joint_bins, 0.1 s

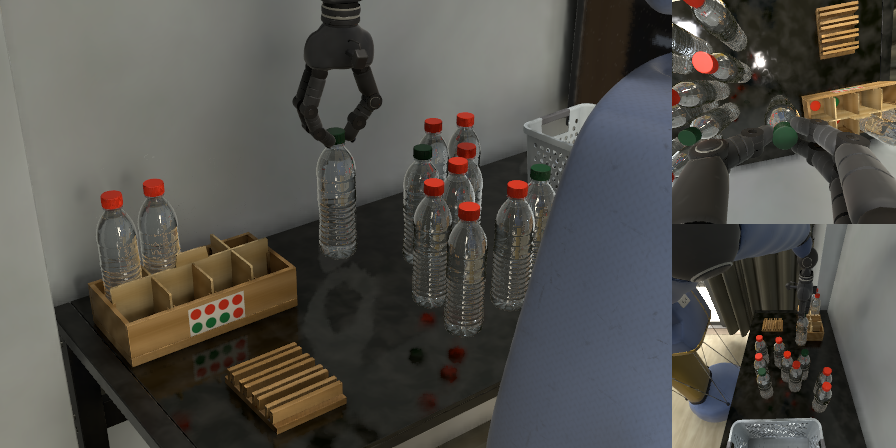R joints 128 32 -118 110 -70 27 98, 723 -137 1052, 2 5 -100, 38 92 6, 20, tips 0 -23 175, 15 17 177, -15 20 177. Torso joints 597. Camera -353 852 1643, 65 -60 -46, -68 -73 -2

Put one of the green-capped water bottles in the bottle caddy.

128 122 131 123 129 131 127 8 128 128 128 128 128 128 128 128 128 129
